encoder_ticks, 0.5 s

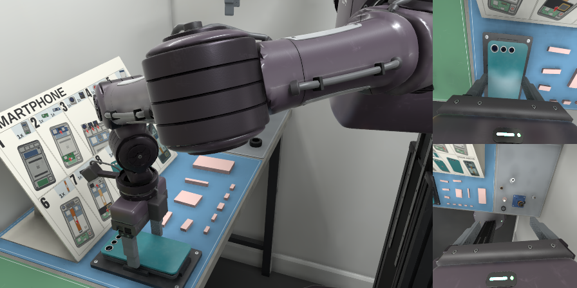R joints 1 141 26 122 -74 54 142, 364 -276 379, 0 0 -100, 0 -100 0, 110. L joints 93 46 -114 102 -69 -3 134, 455 221 39, 0 0 -100, -20 -98 0, 75. Torso joints 707. Base. Camera 234 730 548, 15 -86 -48, -99 -17 -1
2059,3649,2339,3436,1212,2662,3668,110,3109,2577,751,3213,1269,2018,3568,75,707,0,0,2048

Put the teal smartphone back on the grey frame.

2059,3649,2339,3436,1211,2662,3667,110,3101,2579,750,3206,1279,2017,3559,90,707,0,0,2048
